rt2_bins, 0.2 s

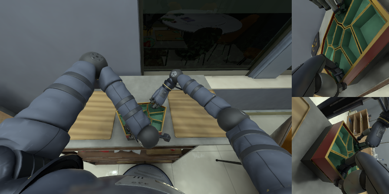R 507 55 872, 9 47 -88, -99 17 -1, 3, tips 16 37 124, 25 56 125, 7 55 125, -10 42 56, -22 42 51. L 296 138 874, -25 41 -88, -94 -33 11, 4, tips 14 -36 124, 23 -55 125, 9 -55 125, -10 -43 56, -22 -42 51. Base. Head 13 51. Camera 124 18 1417, 62 14 -77, 22 -97 0

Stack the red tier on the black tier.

0 127 127 130 129 127 128 255 128 128 128 128 128 128 128 128 128 128 128 128 128 128 128 127 127 129 129 127 128 255 128 128 128 128 128 128 128 128 128 128 128 128 128 128 128 128 128 128 128 128
